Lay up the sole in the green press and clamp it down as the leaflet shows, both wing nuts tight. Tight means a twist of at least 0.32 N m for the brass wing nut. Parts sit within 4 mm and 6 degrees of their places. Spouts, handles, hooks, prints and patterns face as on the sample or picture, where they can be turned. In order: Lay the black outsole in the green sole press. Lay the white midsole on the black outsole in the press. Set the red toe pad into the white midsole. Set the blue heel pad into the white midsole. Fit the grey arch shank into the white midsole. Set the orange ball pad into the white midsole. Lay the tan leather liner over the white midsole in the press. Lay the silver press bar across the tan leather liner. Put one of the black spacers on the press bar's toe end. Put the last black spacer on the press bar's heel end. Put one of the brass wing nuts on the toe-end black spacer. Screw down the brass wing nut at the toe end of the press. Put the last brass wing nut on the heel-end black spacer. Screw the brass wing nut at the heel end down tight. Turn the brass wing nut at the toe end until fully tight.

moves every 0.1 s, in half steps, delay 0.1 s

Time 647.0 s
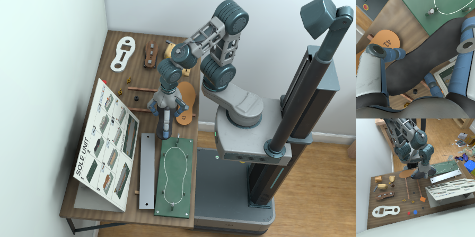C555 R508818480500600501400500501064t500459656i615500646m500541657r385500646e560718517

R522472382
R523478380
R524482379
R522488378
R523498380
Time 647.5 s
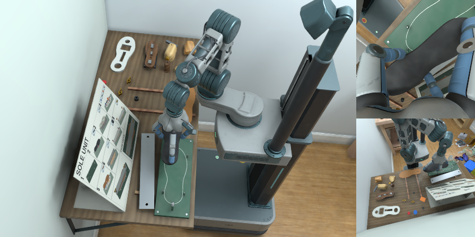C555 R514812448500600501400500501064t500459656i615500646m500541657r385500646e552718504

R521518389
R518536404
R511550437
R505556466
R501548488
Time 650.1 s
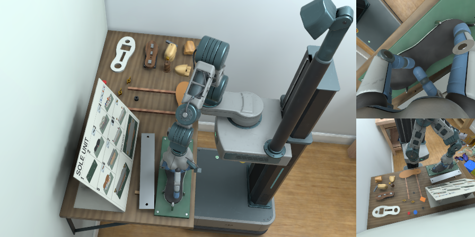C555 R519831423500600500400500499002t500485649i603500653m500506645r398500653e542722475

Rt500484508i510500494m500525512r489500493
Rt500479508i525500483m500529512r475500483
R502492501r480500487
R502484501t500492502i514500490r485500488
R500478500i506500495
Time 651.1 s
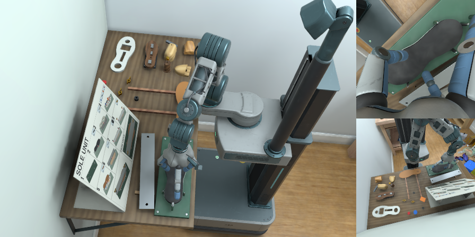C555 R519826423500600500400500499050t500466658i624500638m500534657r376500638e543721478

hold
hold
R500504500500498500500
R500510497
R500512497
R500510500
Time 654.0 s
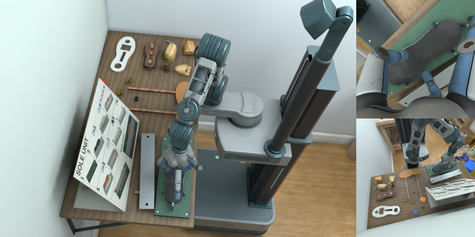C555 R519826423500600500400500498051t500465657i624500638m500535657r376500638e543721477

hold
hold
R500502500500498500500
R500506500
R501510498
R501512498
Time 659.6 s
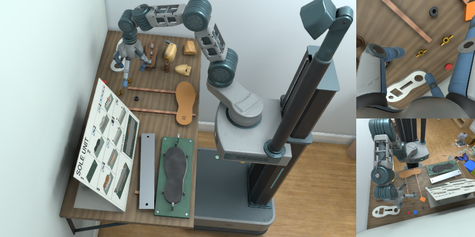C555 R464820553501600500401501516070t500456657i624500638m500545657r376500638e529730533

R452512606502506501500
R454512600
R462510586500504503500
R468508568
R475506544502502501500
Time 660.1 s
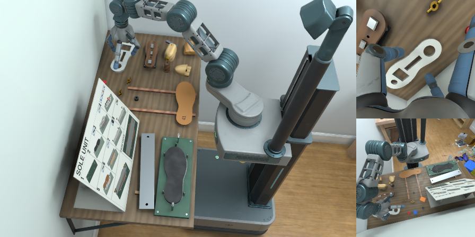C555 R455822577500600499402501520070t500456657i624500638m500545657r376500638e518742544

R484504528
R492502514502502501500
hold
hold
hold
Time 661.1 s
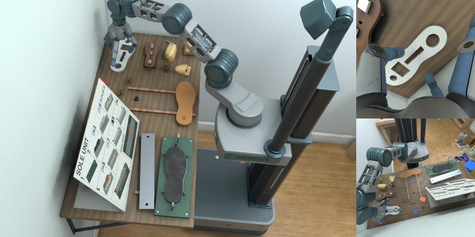C555 R452826582500600500402500521070t500456657i624500638m500545657r376500638e514748547

R501546498
R500534500
R500524500
R500516500
R500508500
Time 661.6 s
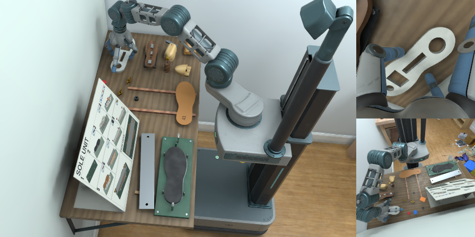C555 R452836582500600500402500521070t500456657i624500638m500545657r376500638e513751548

hold
hold
hold
Rt500512500m500489500
hold
Rt500512500m500489500
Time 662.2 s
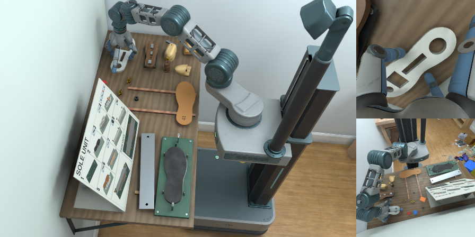C555 R452837582500600500402500521060t500461658i624500638m500540657r376500638e513751548

Rt500499500m500489500
Rm500489500
Rt500499500m500492500
Rt500509498i499500501m500495497r502500501
Rt500515496i496500504m500488494r505500504
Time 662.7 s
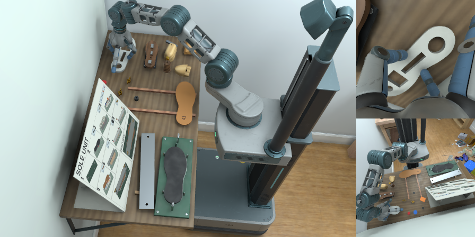C555 R452836582500600500402500521045t500465658i624500638m500529658r376500638e513751548

Rt500517494i493500506m500483491r507500506
Ri493500506r507500505
Ri493500506r507500505
Ri493500505r507500505
Ri493500505r507500505
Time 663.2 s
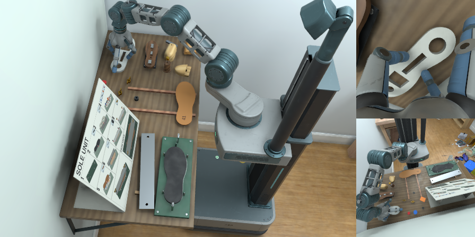C555 R452836582500600500402500521043t500469657i616500645m500531657r385500645e513751548

Ri494500504r507500505
Ri493500505r507500505
Ri493500504r507500504
Ri495500503r507500504
Ri499500500r508500504
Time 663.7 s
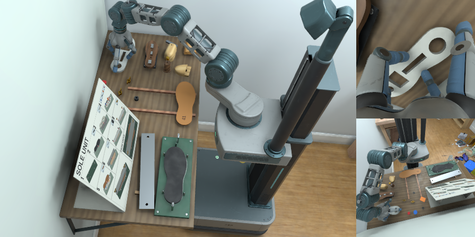C555 R452836582500600500402500521043t500469657i606500652m500531657r395500652e513751548

Ri498500501
Ri497500502r505500503
hold
hold
R500490497i500500499
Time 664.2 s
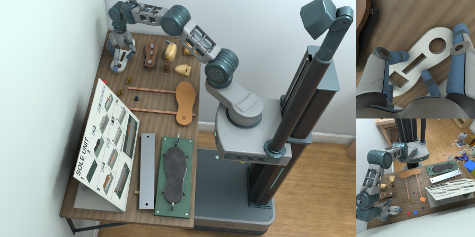C555 R452836582500600500402500521043t500469657i602500654m500531657r402500656e513751548

R503478492
R510466473500498500500
R521462451i496500502e529454477
R531462424500498500500e541440463
R539464405e547434453
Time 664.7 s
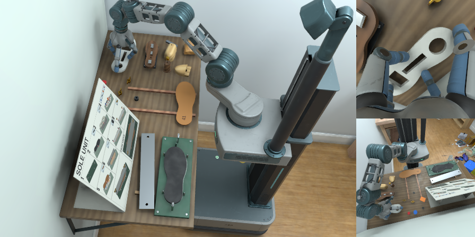C555 R455829574500600500402500520043t500469657i601500654m500531657r403500656e516745545

R543462393500498500500e552434446
R544462389500496497500e554442446
R547462388500496497500
R546462385498496499500
R546462385
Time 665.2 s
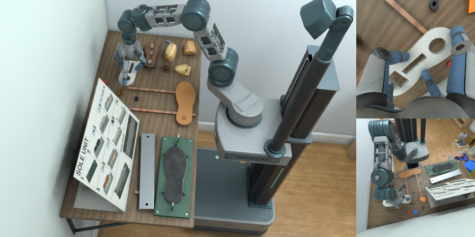C555 R467820546500600501402500518043t500469657i598500656m500531657r403500656e530728531

R546464385498498499500
R545468384498496499500
R544470381
R546472383500496497500
R548476384
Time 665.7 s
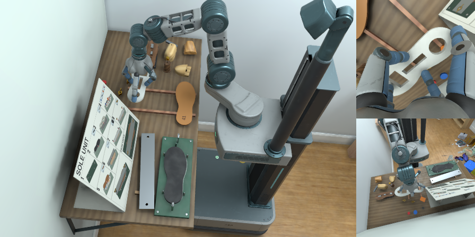C555 R479811516499600501401499516043t500469657i598500656m500531657r403500656e545720519

R546478383498496499500
R547480381
R547484381498496499500
R547488381
R545492380500496497500
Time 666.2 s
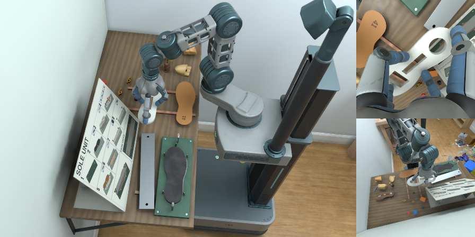C555 R491806485499600501401499513043t500469657i598500656m500531657r403500656e554718512

R547496381
R547498381498496499500
R547500381e479502465
R547502381498496499500
R549504382498496499500
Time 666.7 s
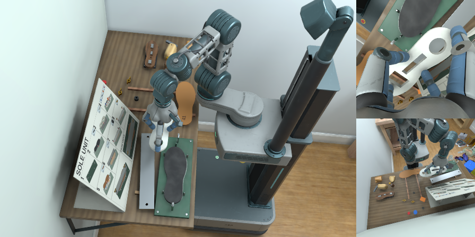C555 R504805453500600501401500510043t500469657i598500656m500531657r403500656e552718504

R547506381498496499500
R548510384
R542528395497496500500
R537544408
R526558437
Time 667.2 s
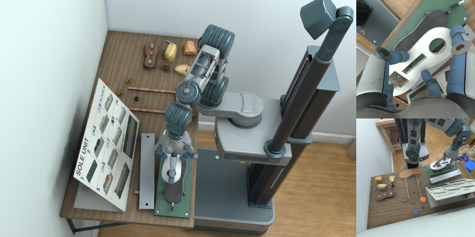C555 R516810423500600500400500507043t500469657i598500656m500531657r403500656e546719486

R513562465
R504550488
R500534500
R499516502
hold
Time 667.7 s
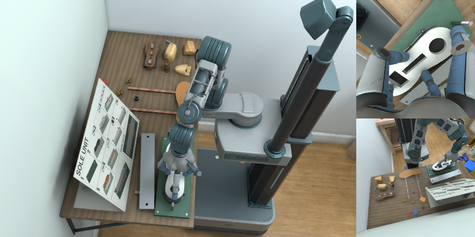C555 R519823416500600500400500507043t500469657i598500656m500531657r403500656e543721474

hold
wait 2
R500502500
R499506502
R499510502
R499510502
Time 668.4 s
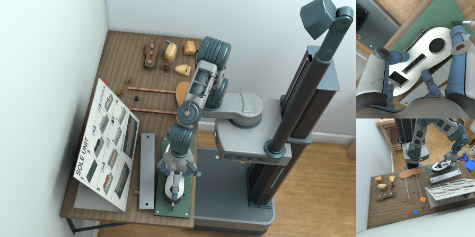C555 R519824416500600500400500507043t500469657i598500656m500531657r403500656e543721474

R500510500
R500510500
R500510500
R500510500
R500510500
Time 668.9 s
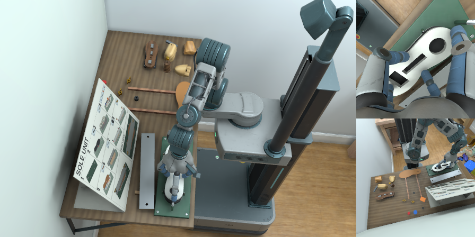C555 R519826416500600500400500507043t500469657i598500656m500531657r403500656e542721472

R500510500
R500510500
R500510500
R500510500
R502510501
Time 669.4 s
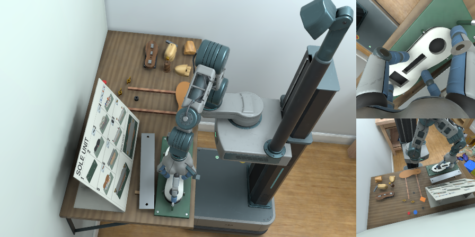C555 R518829416500600500400500507043t500469657i598500656m500531657r403500656e542722471

R500510503
R499510502
R500508500
R500500500
hold
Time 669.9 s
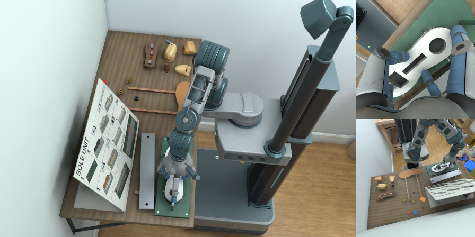C555 R519831416500600499400500507043t500469657i598500656m500532657r403500656e541722470

hold
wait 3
R500500500503500500500t500513495m500481492r499500499
Rt500505497i505500497m500490495r491500495
Rt500493500i516500491m500504499r485500491
Rt500487501i523500485m500512500r480500488
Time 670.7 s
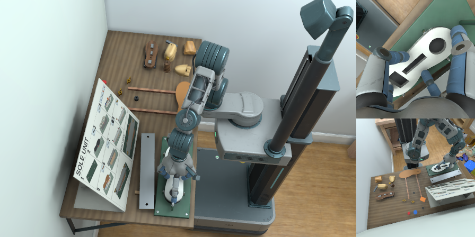C555 R519831416500600500400500507044t500469657i599500655m500532657r401500655e541722470

Rt500486501i521500485m500515501r482500488
Rt500491501i515500488m500511501r487500490
Rt500497500i515500487r492500493
Ri515500487m500501500
Ri516500486
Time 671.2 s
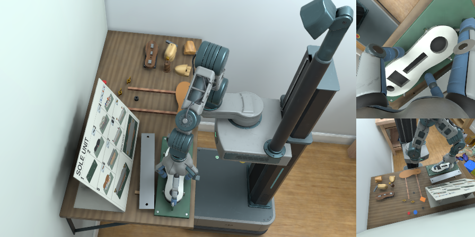C555 R519831417500600501400500507070t500455658i613500647m500544657r378500640e541722469

Ri517500485
Ri518500483
Ri519500482
Ri519500481
Rt500498500i520500480m500502500
R498488489i521500479
R498476489i522500478
R497460500i522500477
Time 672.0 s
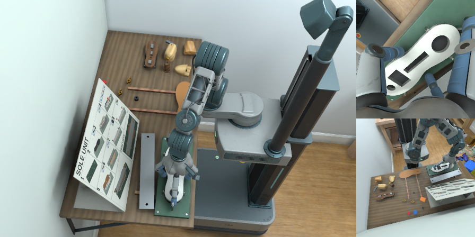C555 R519831418501600503400500507073t500454657i616500645m500546657r376500638e541722469

R496450519496502502500i523500475
R491454550497504500500i520500478
R487464582500504500500i511500487
R484472610503504500500i495500505
R485472620503506500500t500502500i493500508m500498500
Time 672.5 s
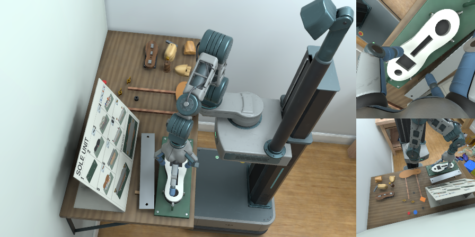C555 R517821428500600502400500509074t500453657i633500629m500546657r376500638e545719483

R483474619506506499500t500512500i492500508m500488500
R482474620506506499500i495500505
R479476621506506499500t500512500m500488500
R476478621506506499500t500512500i499500501m500488500
R470482619507506500500t500512500m500488500
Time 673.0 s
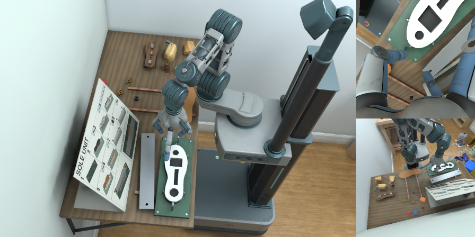C555 R512813463500600505401500514048t500467658i625500637m500534657r376500638e557719510

R464488617507506500500t500512500m500488500
R458492615507506500500t500506500m500491500
R452496616506506502500t500506497i498500502m500491496r501500501
R449500614506506502500t500504500i500500501m500495500r500500499
R445504613504506501500t500506497i498500502m500491496r501500501
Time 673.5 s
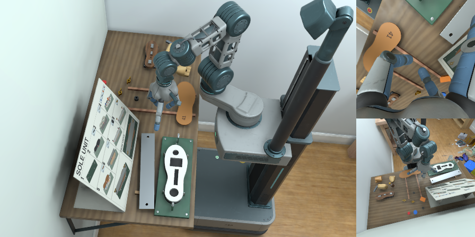C555 R503811491500600509402499519021t500480657i624500638m500520657r376500638e562719516

R440508610504504501500t500498502i501500500m500503502r500500499
R436512609506504502500t500502499i499500500m500496499r500500501
R432514607506506502500t500497502i501500499m500504503r499500499
R430516603506506502500t500504498i499500500m500495498r500500501
R426518602506506502500t500499501i501500499m500502501r500500499
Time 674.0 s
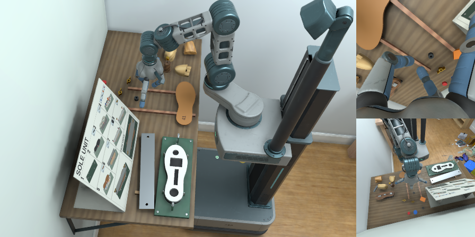C555 R487813520501599512403498523014t500483656i623500639m500516656r376500638e552719517

R427520600506504502500t500504498i499500501m500493497r501500501
R426522602506504502500t500509495i497500503m500485492r504500503
R424522601505504504500t500499501i498500502m500502502r503500503
R423524592505504504500t500499501i501500500m500500501r500500499
R421526581505504504500t500494504i503500498m500510505r497500497
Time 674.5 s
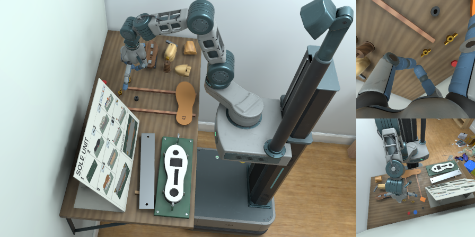C555 R468818547501599515404497527000t500489654i621500640m500507652r379500641e532725523

R425526562
R433526541503502502500
R447524521
R463518507
R479510502
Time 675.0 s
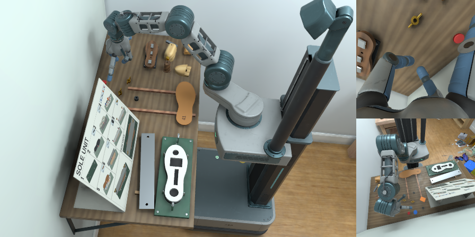C555 R451824562501599517405496530014t500483657i624500638m500517657r376500638e515737529

R490504500502500501500
hold
hold
hold
R496506509
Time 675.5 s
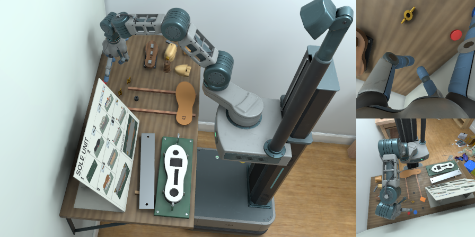C555 R448825562500598517405495530015t500483658i624500638m500517657r376500638e512739528

R489516519
R481528533
R476534537
R482536529
R489534515
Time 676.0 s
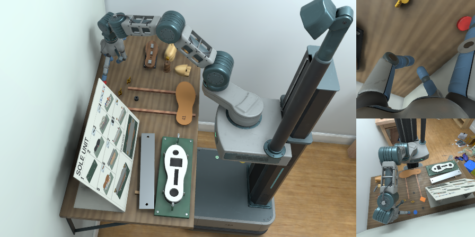C555 R444831569501599517405496530015t500483658i624500638m500517657r376500638e508745532

R496526505
R499518502
R502510501e502506507
hold
hold
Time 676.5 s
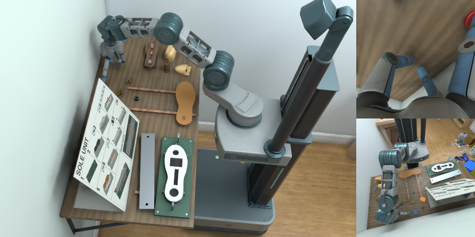C555 R444837570500599517405495530015t500483658i625500637m500517657r376500638e506749533

hold
R507502498
R517502497
R526502494
R531500495
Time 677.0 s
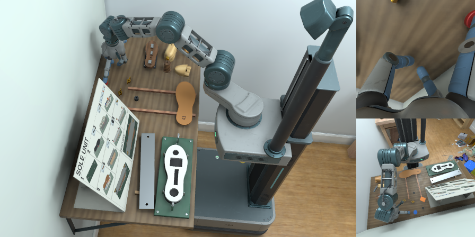C555 R446837570500599517405495530015t500483658i625500637m500517657r376500638e508748534

R526500494
R520502497
R511502498
hold
hold
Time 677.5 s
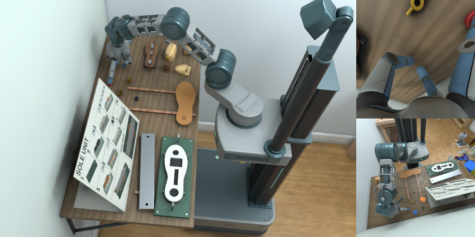C555 R451837569500599517405495530015t500483658i625500637m500517657r376500638e512743534

hold
R500490500
R500478497
R495464489500500500500
R492456477496498499500
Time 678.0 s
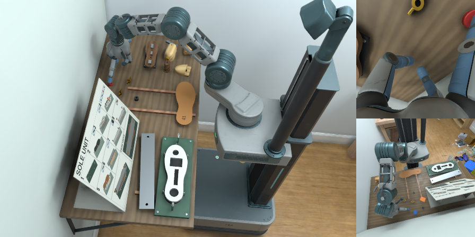C555 R451834568500599517405495530015t500483658i624500638m500517657r376500638e513742534

R484462451491496499500
R477472426488494499500
R472482413486494499500
R472484416486494499500
R477486429487496501500
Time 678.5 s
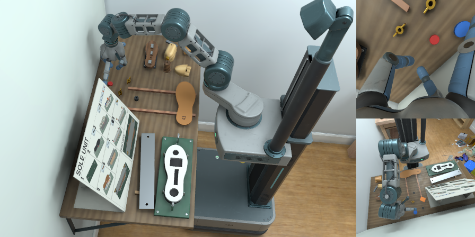C555 R446826551500600508403498526015t500483658i624500638m500517657r376500638e512740529

R482490443488496499500
R488492459
R492496474494498501500
R497498488
R500498497
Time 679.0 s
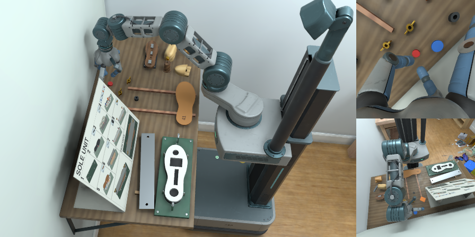C555 R442823539500600501403500523015t500483658i624500638m500517657r376500638e510740525

hold
hold
R500512500
R500524500
R501540498
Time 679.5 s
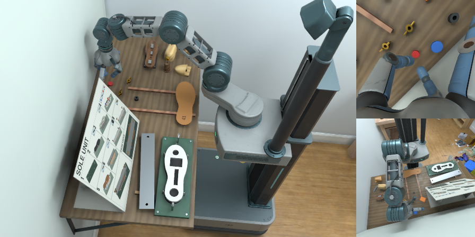C555 R442825539500600500403500523015t500483658i624500638m500517657r376500638e510740525

R501548498
R500544500
R500536500e493518510
R500526500e496514509
R500518500e496510505
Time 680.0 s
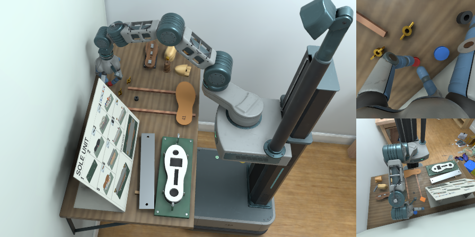C555 R442836539500600501403500523015t500483658i624500638m500517657r376500638e508743526

R500508500e497502500
hold
hold
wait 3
Rt500503499m500496499
Rt500505497i497500503m500492496r503500502
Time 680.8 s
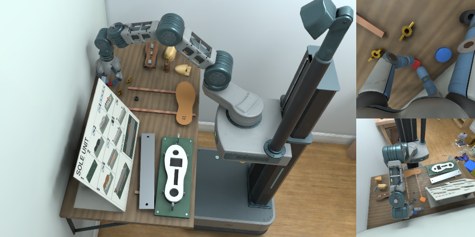C555 R442837539500600500403500523015t500483658i624500638m500517657r376500638e508744527

Ri495500505r505500504
Rt500504498i494500505m500494497r506500506
Rt500503499i494500505m500496498r507500505
Rt500503499i495500504m500495498r507500505
Rt500504499i493500505m500494497r507500505
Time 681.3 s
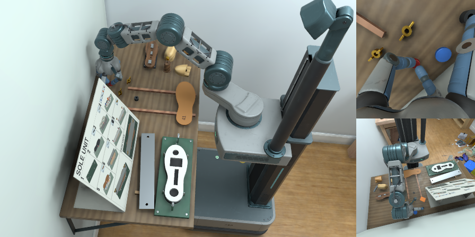C555 R442837539500600500403500523005t500487655i618500643m500512655r382500643e508744527

Rt500504498i493500505m500493496r507500505
Ri493500505r507500505
R500500500i493500505r507500505
R500490500i493500505r507500504
R503474500i495500503r507500504
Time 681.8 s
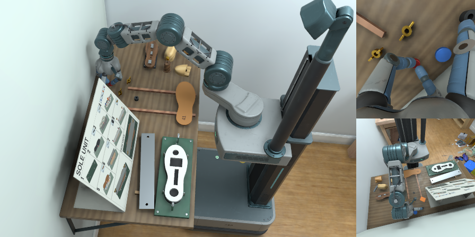C555 R442837539500600500403500523005t500488655i609500650m500512655r392500651e508744527

R508450499i499500500
R518432499i502500499r505500502
R530412497i499500500
R540400492498500499500
R558404475498502499500i499500501r502500501
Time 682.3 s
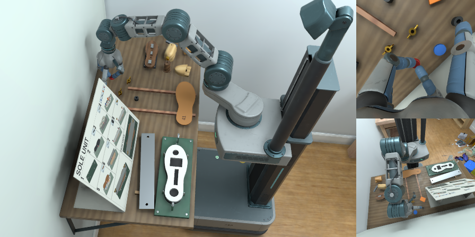C555 R446823539500600501403499523005t500487655i606500652m500512655r401500655e514737526

R575416455i497500502
R588436438501504498500
R593454427i501500499
R596470422500504497500
R597480417497504498500i501500499
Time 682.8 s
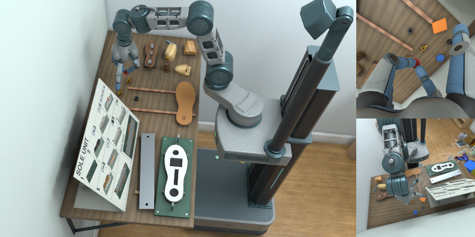C555 R465803526499600501403499525005t500487655i603500654m500512655r403500656e536723520

R597488415498506499500i498500501
R594492412500506497500e582490496
R590498407500504497500i496500502
R588504406498504496500
R583510400497506498500
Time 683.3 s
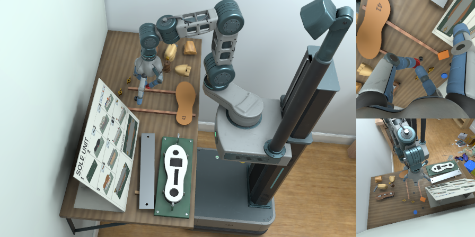C555 R490800504499600501404499530005t500487655i602500654m500512655r403500656e559718517

R575518397498506499500
R566528392500506497500i498500501
R556536390500506497500
R547544388498506499500
R540550388498506499500
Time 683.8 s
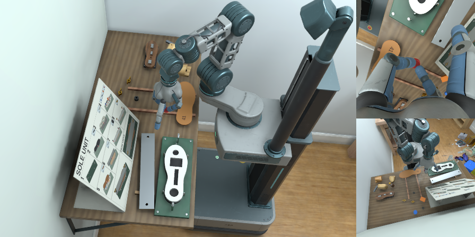C555 R508805477500600501406499535005t500487655i599500655m500512655r403500656e565720517

R534556391498506499500
R530556398498504499500
R526552417498504499500
R520546438
R511538461497502500500
